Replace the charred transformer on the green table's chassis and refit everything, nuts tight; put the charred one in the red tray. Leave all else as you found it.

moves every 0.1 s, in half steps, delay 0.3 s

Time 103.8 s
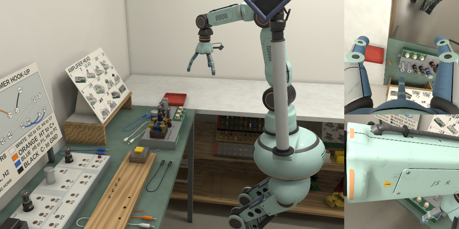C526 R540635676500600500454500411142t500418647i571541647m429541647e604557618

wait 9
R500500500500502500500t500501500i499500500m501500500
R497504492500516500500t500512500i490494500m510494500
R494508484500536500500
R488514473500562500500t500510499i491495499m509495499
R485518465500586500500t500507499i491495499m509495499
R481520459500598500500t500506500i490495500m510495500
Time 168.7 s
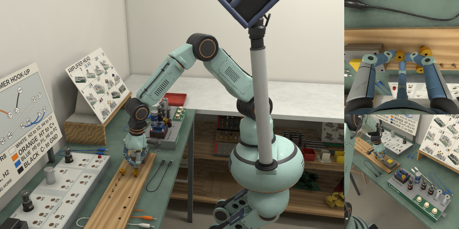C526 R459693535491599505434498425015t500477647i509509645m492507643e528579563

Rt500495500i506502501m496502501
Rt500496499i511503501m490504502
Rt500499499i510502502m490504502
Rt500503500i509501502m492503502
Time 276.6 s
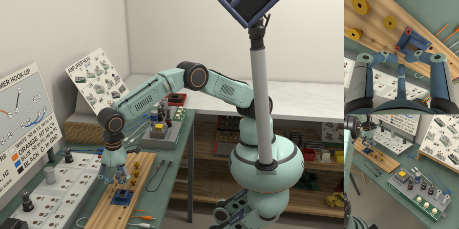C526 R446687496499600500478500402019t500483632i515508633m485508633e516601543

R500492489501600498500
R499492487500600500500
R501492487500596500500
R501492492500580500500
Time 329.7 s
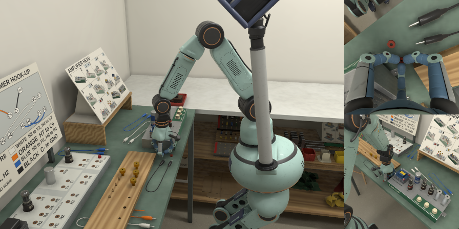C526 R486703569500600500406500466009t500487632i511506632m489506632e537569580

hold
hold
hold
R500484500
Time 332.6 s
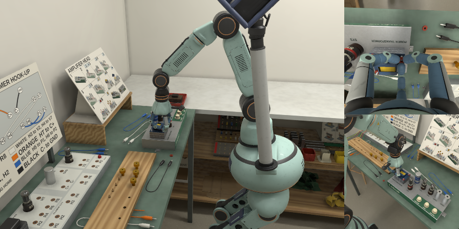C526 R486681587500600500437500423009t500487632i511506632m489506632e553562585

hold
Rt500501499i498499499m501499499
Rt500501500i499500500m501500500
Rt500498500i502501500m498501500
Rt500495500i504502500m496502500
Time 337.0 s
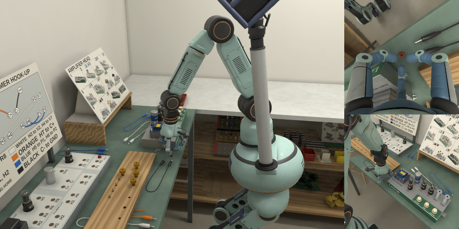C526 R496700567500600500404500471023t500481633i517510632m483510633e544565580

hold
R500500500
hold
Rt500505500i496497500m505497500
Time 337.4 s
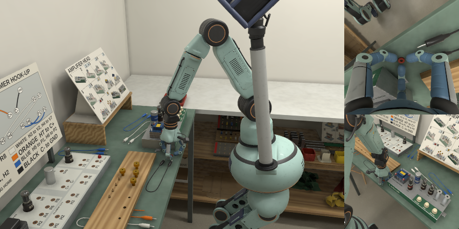C526 R496705567500600500404500471023t500481633i517510632m483510633e540568579

hold
Rt500505500
Rt500504500i496498500m505497500
Rt500504500i496498500m505497500
Rt500505500i498499500m505497500
Rt500501498i498499498m503499497
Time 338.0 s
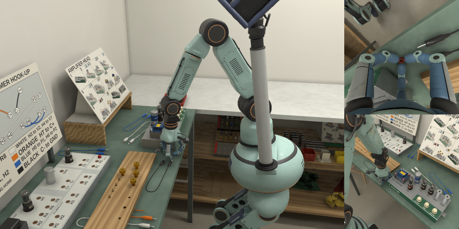C526 R496705567500600500404500471013t500486633i513507632m488507633e540568579

Rt500502497i495497496m505498495
hold
Rm504498497
Ri495498497
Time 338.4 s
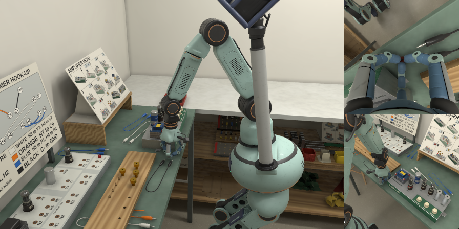C526 R496704567500600500404500471009t500488634i512507633m490506634e540568579

Rt500502499i497499498m502499498
hold
hold
hold
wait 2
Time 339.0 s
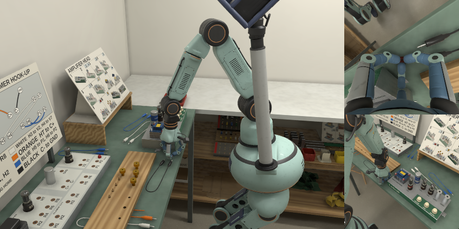C526 R496705567500600500404500471009t500488632i512507632m490506632e540568579

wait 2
R500496500
R500492500
R500488500
R500484500
R500482500
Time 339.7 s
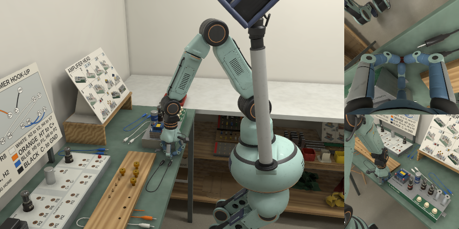C526 R496704567500600500404500471009t500488632i512507632m490506632e540568579

R500484500
R500490500
hold
hold
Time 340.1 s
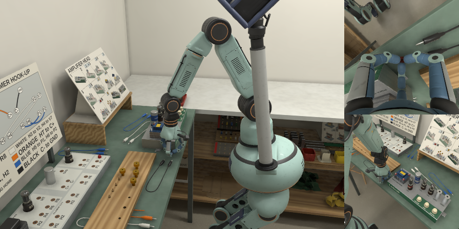C526 R496701567500600500404500471009t500488632i512507632m490506632e544566579

hold
R500484500
R500464500
R500436500
R500416500
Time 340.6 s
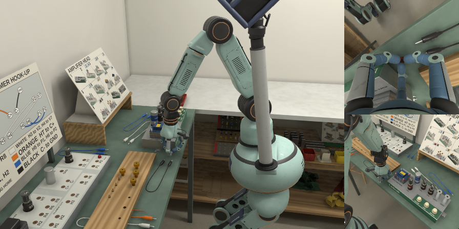C526 R496700567500600500404500471009t500488632i512507632m490506632e544565579

R499402502i496498498m502499499
R492404507501504498500m503499499
R466434531501522498500t500502498i495497497
R440472556500540500500m504498498
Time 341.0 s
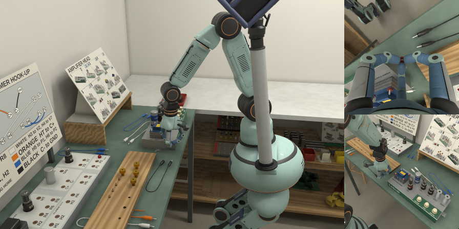C526 R496687567500600500404500471009t500488632i512507632m490506632e554561581

R425492569500546500500
R426500572501546498500
R430510567500546500500
R441520557502540501500
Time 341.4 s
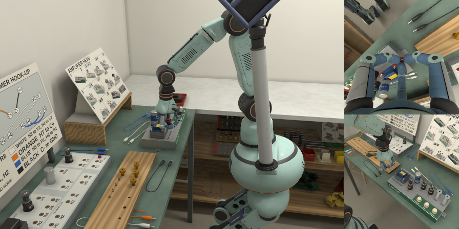C526 R489672574500600500401500487009t500488632i512506632m490506633e560559583

R465530535502524501500
R486532511
R500522500t500502499i496498498m503499498
Ri497498498
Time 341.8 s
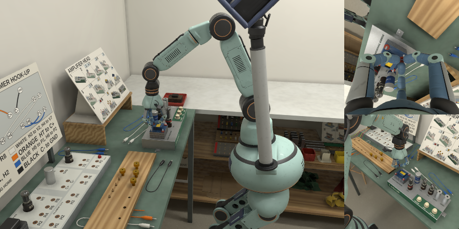C526 R474674588501600499402501520009t500488632i512506632m490506633e547564586

hold
hold
R499504502
R499508502
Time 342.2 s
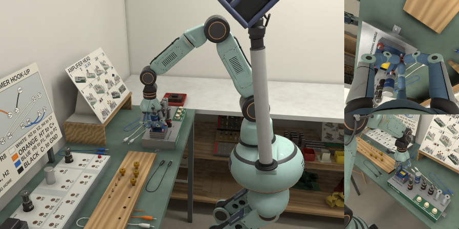C526 R473679590500600500403500523009t500488632i512506632m490506633e544566586

R500508500
R500506500
R500506500
R500508500
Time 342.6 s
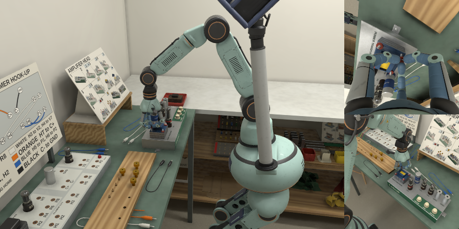C526 R473680590500600500403500523009t500488632i512506632m490506633e543566586

R500508500
R500504500
R500502500
Rm503498498
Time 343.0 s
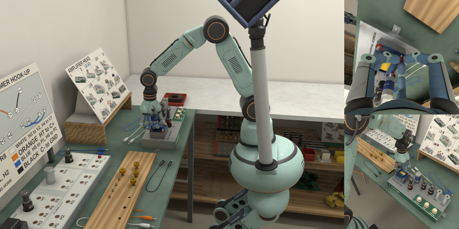C526 R473681590500600500403500523009t500488632i512506632m490506633e543566586

hold
hold
Rt500501500i498499499m501499499
Rt500500499i499500500m501500500
Rt500498500i502501500m498501500
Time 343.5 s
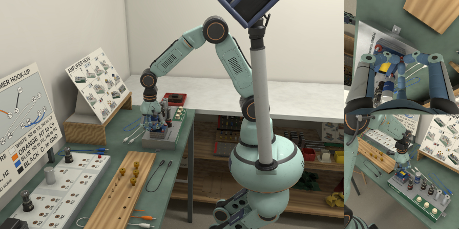C526 R473681590500600500403500523009t500488632i512506632m490506633e543566586

Rt500495500i504502500m496503500
Rt500494500i505503500m493504500
Rm495503500
hold
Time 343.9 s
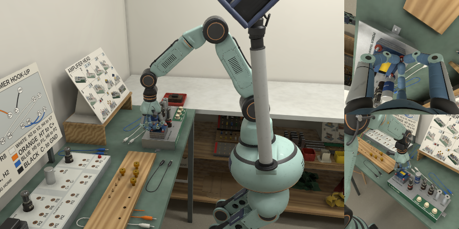C526 R473681590500600500403500523011t500486632i512507632m489506633e543566586

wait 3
R500498500
hold
R500494500
R500488500
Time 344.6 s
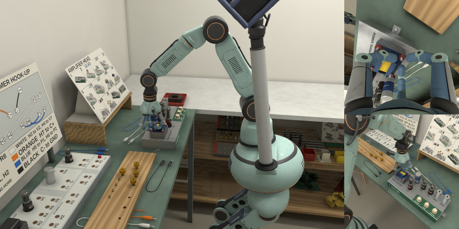C526 R473681590500600500403500523022t500481632i517509632m483509633e543566586

R500478500
R500468500
R500466500
R500472500
